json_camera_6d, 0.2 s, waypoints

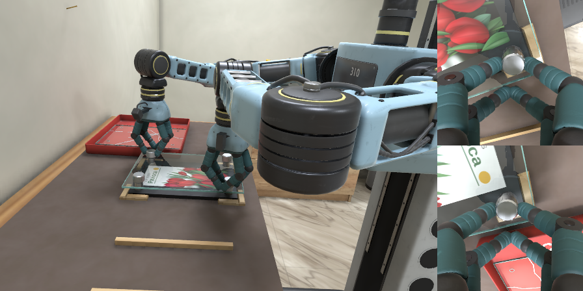R -175 7 814, -7 93 35, -96 -15 22, 18, tips 18 -20 132, 19 14 130, -19 6 127, -19 -5 127. L 14 80 656, -6 94 35, 92 19 -35, 18, tips 19 20 131, 19 -14 130, -19 -5 127, -19 6 127. Base. Camera 1118, 7 -93 -35
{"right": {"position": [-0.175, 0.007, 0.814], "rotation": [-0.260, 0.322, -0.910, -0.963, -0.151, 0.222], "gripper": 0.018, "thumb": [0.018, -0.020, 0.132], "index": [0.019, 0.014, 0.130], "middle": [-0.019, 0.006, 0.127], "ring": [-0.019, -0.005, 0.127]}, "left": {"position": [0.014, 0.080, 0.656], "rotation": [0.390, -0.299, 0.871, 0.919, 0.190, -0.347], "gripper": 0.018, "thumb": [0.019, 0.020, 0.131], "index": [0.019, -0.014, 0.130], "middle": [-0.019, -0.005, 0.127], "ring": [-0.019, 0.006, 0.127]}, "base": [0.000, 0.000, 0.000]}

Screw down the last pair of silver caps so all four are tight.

{"right": {"position": [-0.177, 0.006, 0.815], "rotation": [-0.259, 0.328, -0.908, -0.964, -0.151, 0.220], "gripper": 0.029, "thumb": [0.018, -0.027, 0.131], "index": [0.019, 0.022, 0.130], "middle": [-0.019, 0.015, 0.128], "ring": [-0.019, -0.014, 0.128]}, "left": {"position": [0.012, 0.079, 0.658], "rotation": [0.391, -0.298, 0.871, 0.918, 0.199, -0.344], "gripper": 0.028, "thumb": [0.019, 0.026, 0.131], "index": [0.019, -0.021, 0.130], "middle": [-0.019, -0.014, 0.128], "ring": [-0.019, 0.014, 0.128]}, "base": [0.000, 0.000, 0.000]}
